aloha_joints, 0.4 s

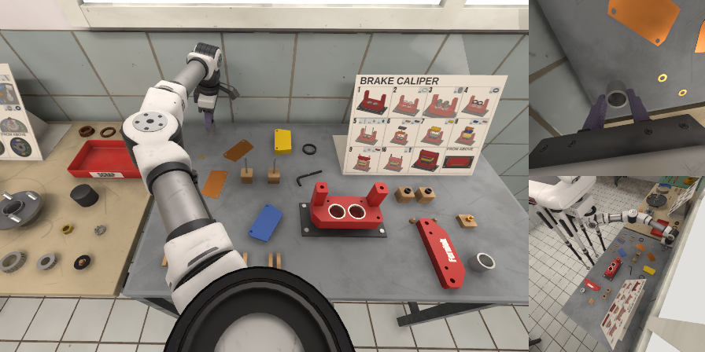R joints -34 93 98 49 91 87 80, 918 156 74, 1 16 -99, -100 7 0, 37. Torso joints 670. Base. Head -3 52. Camera 245 -4 604, 62 -3 -79, -5 -100 0
[-0.595, 1.629, 1.719, 0.848, 1.590, 1.525, 1.388, 0.34, 0.670, 0.000, 0.000, 0.000, -0.051, 0.906]

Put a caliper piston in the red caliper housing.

[-0.761, 1.725, 1.668, 1.388, 1.538, 1.587, 1.024, 0.25, 0.670, 0.000, 0.000, 0.000, -0.051, 0.906]
